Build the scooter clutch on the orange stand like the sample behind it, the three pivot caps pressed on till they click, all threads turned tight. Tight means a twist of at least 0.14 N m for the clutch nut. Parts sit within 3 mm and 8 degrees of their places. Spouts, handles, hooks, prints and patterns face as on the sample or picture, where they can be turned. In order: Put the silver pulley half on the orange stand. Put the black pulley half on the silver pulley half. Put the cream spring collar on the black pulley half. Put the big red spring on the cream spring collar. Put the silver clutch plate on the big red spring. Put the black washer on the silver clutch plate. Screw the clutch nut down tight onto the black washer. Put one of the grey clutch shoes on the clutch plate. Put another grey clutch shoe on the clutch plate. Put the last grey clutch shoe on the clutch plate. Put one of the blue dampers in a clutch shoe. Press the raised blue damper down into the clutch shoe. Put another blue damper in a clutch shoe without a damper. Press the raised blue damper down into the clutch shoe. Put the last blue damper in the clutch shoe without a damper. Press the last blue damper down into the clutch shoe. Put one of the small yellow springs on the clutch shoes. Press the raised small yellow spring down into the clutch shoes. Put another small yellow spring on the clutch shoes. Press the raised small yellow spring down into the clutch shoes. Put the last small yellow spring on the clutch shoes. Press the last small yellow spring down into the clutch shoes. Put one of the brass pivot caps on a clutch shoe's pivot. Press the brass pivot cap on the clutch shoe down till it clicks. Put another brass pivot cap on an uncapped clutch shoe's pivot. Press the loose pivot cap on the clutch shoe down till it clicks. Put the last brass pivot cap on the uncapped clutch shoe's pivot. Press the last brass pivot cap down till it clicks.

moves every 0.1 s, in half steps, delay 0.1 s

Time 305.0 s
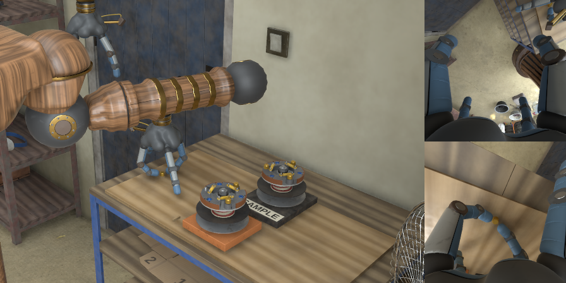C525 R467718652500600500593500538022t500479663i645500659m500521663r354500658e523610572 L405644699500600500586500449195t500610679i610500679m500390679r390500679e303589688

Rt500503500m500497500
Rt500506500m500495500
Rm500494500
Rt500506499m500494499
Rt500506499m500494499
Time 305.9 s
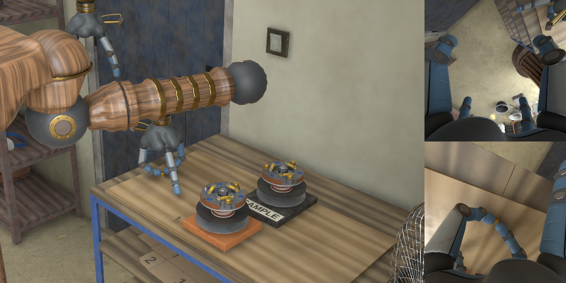C525 R467718652500600500593500538008t500486663i642500661m500514662r356500659e523610572 L405644699500600500586500449195t500610679i610500679m500390679r390500679e303589688

Rt500504498m500494497r505500504
Ri499500500r503500503
R499496498i497500503
R499488498r502500502
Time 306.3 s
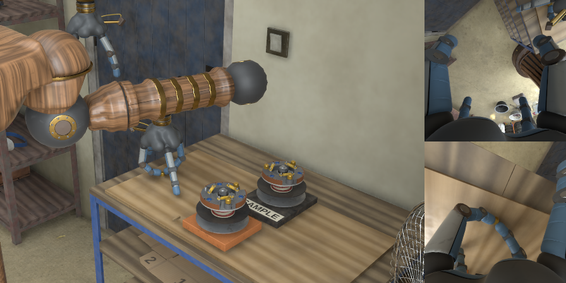C525 R467718652500600500593500538008t500487663i641500661m500514663r360500663e523610572 L405644699500600500586500449195t500610679i610500679m500390679r390500679e303589688

R500476496r499500499
R503458488500498500500i501500499
R510442478500494500500e508464479
R519434459500488500500e517454458
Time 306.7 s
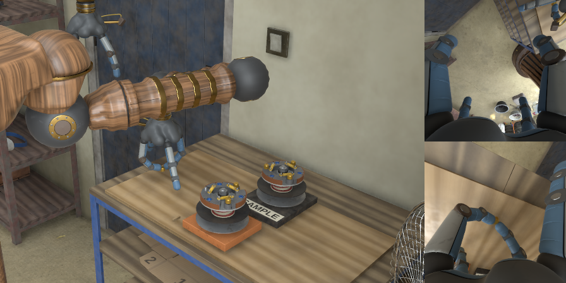C525 R468709650500600500592500539008t500487663i639500664m500514663r362500665e524605568 L405644699500600500586500449195t500610679i610500679m500390679r390500679e303589688

R527432441500484500500e523454438
R534434431500482500500e526456424
R536438426500478500500e521458421
R537444423498478501500e518460416
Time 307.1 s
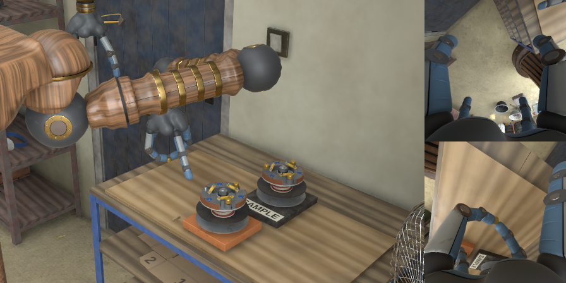C525 R475695636501600501585499552008t500487663i638500664m500514663r362500665e529593551 L405644699500600500586500449195t500610679i610500679m500390679r390500679e303589688

R538448421498478501500
R539452418498476501500
R539454418498476501500
R540458415498476501500e502474403
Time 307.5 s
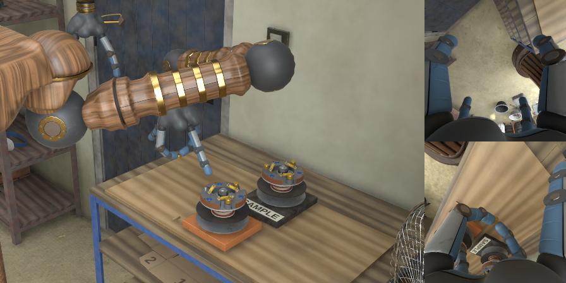C525 R484684618500600501574499567008t500487663i638500664m500514663r362500665e532586529 L405644699500600500586500449195t500610679i610500679m500390679r390500679e303589688

R541464413497476499500e499476400
R541470413497476499500e494484400
R541476413498474501500e489492398
R544486409498474501500e485498393
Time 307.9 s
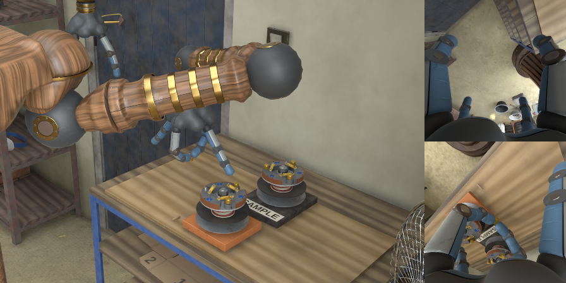C525 R493677599500600501560500580008t500487663i638500664m500514663r362500665e531582504 L405644699500600500586500449195t500610679i610500679m500390679r390500679e303589688

R543498412500476500500e480506398
R534520427499480498500e485516424
R525536446497484499500e493524453
R513540470e501524482
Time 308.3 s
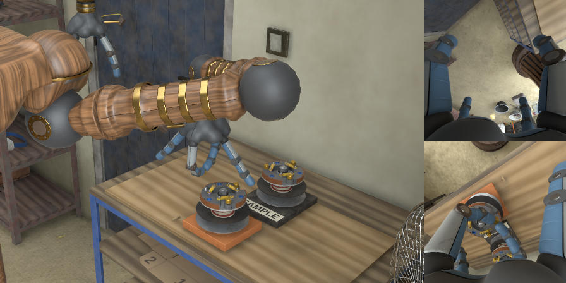C525 R501681583500600501546499589008t500487663i638500664m500514663r362500665e527585484 L405644699500600500586500449195t500610679i610500679m500390679r390500679e303589688

R503534488499498498500
R498518496499498498500
hold
hold
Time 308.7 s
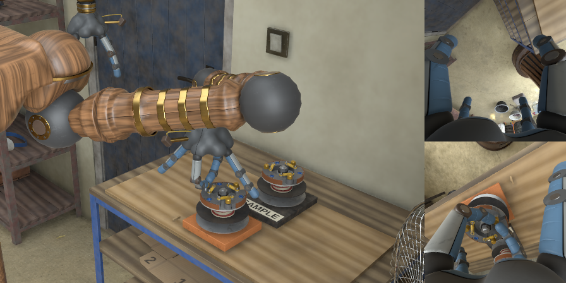C525 R502686581500600500544500590008t500487663i638500664m500514663r362500665e527588483 L406644699500600500586500449195t500610679i610500679m500390679r390500679e303589688

hold
hold
R496498502
hold
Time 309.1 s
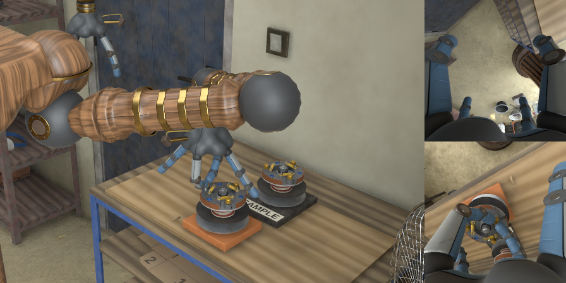C525 R502686581500600500544500590008t500487663i638500664m500514663r362500665e527588484 L406644699500600500586500449195t500610679i610500679m500390679r390500679e303589688

hold
hold
R496498500
R494502501
R494508501
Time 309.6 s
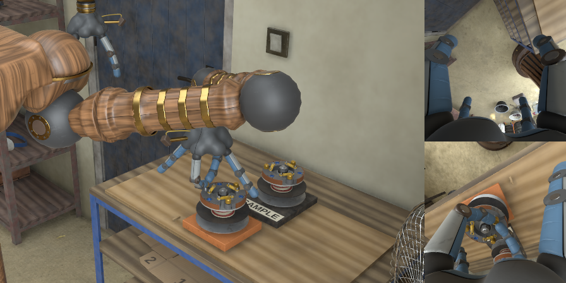C525 R502686582500600500544500590008t500487663i638500664m500514663r362500665e528588484 L406644699500600500586500449195t500610679i610500679m500390679r390500679e303589688

R496510500
R497508499
R497506499
hold
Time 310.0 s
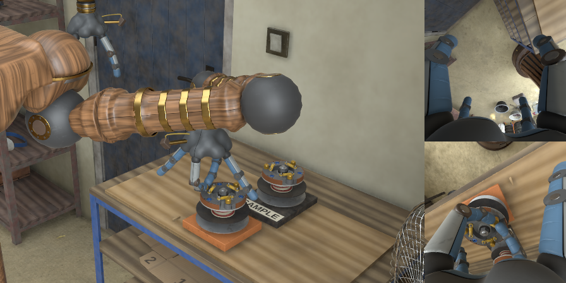C525 R501688582500600500544500590008t500487663i638500664m500514663r362500665e528589485 L406644699500600500586500449195t500610679i610500679m500390679r390500679e303589688

hold
R497498499
hold
Rt500503498i502500498m500495497
Rt500501499i501500499m500498499r499500499
Rt500499500i501500500m500501500r499500500
Rt500498500
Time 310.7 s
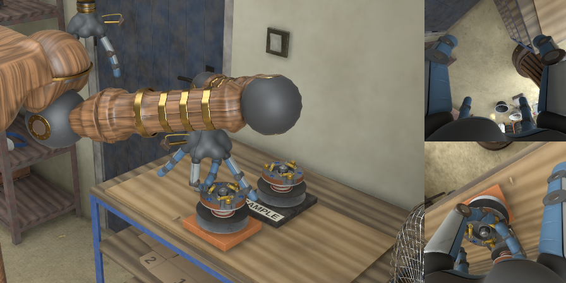C525 R501689582500600500544500590008t500486663i636500666m500514663r363500665e528589485 L406644699500600500586500449195t500610679i610500679m500390679r390500679e303589688

Rt500498500m500502500r499500499
Rt500497500i501500500m500503500
Rt500496500i504500497m500505500r496500497
Ri505500496r494500495
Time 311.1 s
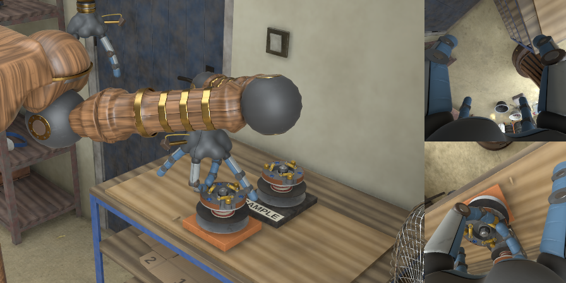C525 R501689582500600500544500590012t500484663i638500664m500516663r362500664e528589485 L406644699500600500586500449195t500610679i610500679m500390679r390500679e303589688

Ri505500495m500502500r494500495
Ri505500495r495500496
Ri504500496
R497496499i503500497
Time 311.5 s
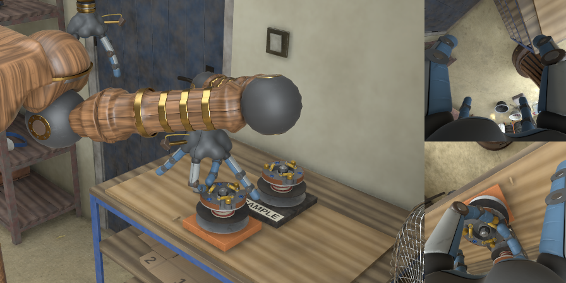C525 R501688582500600500544500590019t500481663i640500662m500520663r355500658e528589485 L406644699500600500586500449195t500610679i610500679m500390679r390500679e303589688

R497492499i503500497r499500499
R497490499
R497490499t500503500i507500494m500497500
R497492499t500505500m500494500
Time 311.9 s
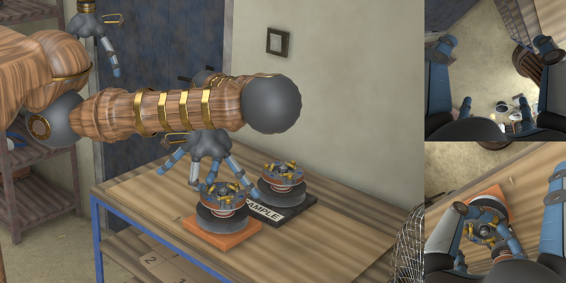C525 R501687582500600500544500590019t500481663i639500664m500520663r356500659e528589484 L406644699500600500586500449195t500610679i610500679m500390679r390500679e303589688

R497494499t500505500
Rt500505499i503500497m500494499
Rt500505499m500494499
R497502499t500505500m500494500
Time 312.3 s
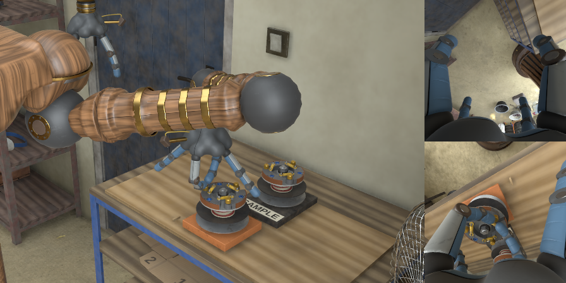C525 R501686582500600500544500590006t500487663i645500659m500513663r356500659e528588484 L406644699500600500586500449195t500610679i610500679m500390679r390500679e303589688

R497506499t500504500m500495500
R497510499t500504501m500495500
R497514499t500504497i502500498m500493495r499500499
R497520497t500510491i499500500m500484486r502500502
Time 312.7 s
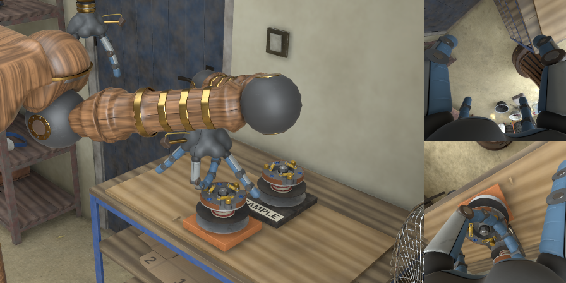C525 R501688582500600500544500590000t500492662i642500661m500508663r356500659e528589485 L405644699500600500586500449195t500610679i610500679m500390679r390500679e303589688

R497526499t500516486i496500503m500475477r506500505e507512510
R497528499t500517486i494500505m500474476r509500507
R497530497i495500504r509500507
Ri496500503r506500505
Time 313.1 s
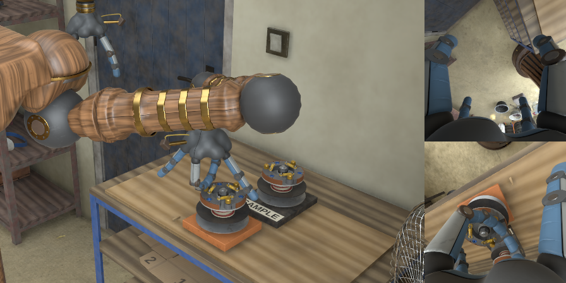C525 R501689582501600500544499590000t500494658i634500667m500506658r365500667e528590485 L405644699500600500586500449195t500610679i610500679m500390679r390500679e303589689

R499528498t500515489i496500502m500475480r503500502
Ri497500502
Rt500500505i515500488m500500505r485500487
R499526498r484500487
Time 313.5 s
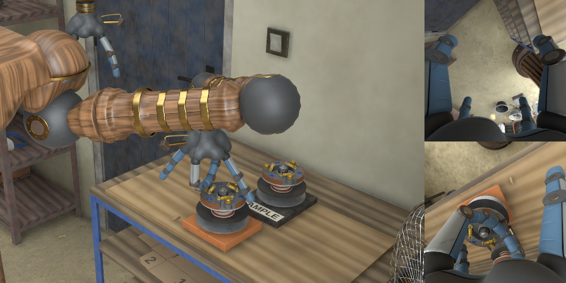C525 R501689582501600500544499590000t500494658i630500670m500506658r370500670e528590485 L405644699500600500586500449195t500610679i610500679m500390679r390500679e303590689

R499518498
R499510498
R497500499501502502500
R497494497t500498501m500501501
